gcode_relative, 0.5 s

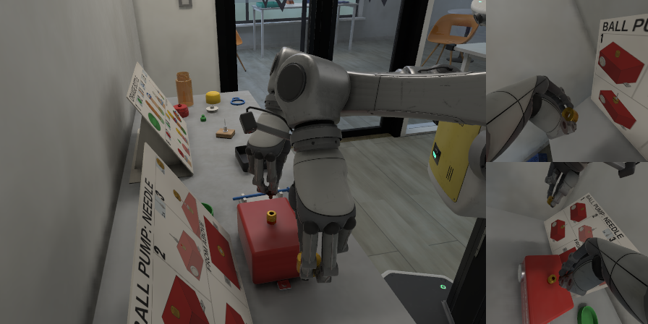R 544 266 166, 2 0 -100, 35 93 0, 2, tips 17 41 134, 26 57 135, 7 60 135, -11 46 61. L 470 499 203, 0 0 -100, 26 -97 0, 24, tips 15 -29 134, 26 -69 135, 7 -69 135, -11 -46 60. Base. Camera 490 853 546, 16 -86 -48, -99 -17 -3

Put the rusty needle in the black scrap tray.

T1 G91 G1 X28.9 Y-119.8 Z-7.9 A-3.2 B-5.5 C-5.7 S0.0
T1 M100 (ring) 0.0 1.2 -1.1
T2 G91 G1 X0.2 Y-0.5 Z0.2 A0.0 B0.0 C0.0 S9.0
